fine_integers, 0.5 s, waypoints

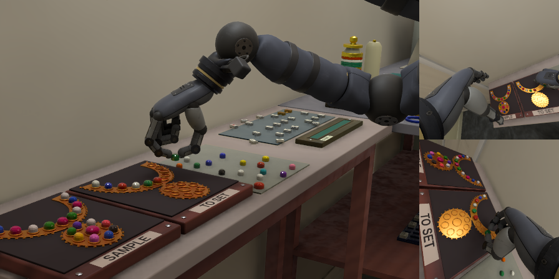R 639 -159 49, 0 0 -100, 87 49 0, 2, tips 18 33 107, 19 58 108, 6 43 67, -9 41 61, -21 40 54. L 611 11 365, 0 0 -100, -100 0 0, 96, tips 15 12 123, 21 -106 124, 4 -106 125, -13 -107 122, -28 -104 102. Camera 264 829 360, 29 -92 -25, -95 -31 4
63921,-15884,4936,-15824,-27104,-15,226,1793,3327,10664,1857,5759,10795,636,4347,6742,-948,4068,6061,-2125,4023,5445,61118,1126,36522,22226,-22201,-16,9600,1509,1198,12309,2108,-10566,12423,399,-10620,12530,-1253,-10689,12155,-2813,-10438,10221

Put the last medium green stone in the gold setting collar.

64650,-12631,3570,-16867,-26554,-38,0,1776,3449,10585,1898,5498,10673,631,4348,6732,-958,4092,6052,-2097,4022,5440,61081,1049,36539,22228,-22205,-12,9600,1509,1198,12309,2108,-10566,12423,399,-10620,12530,-1253,-10689,12155,-2813,-10438,10221
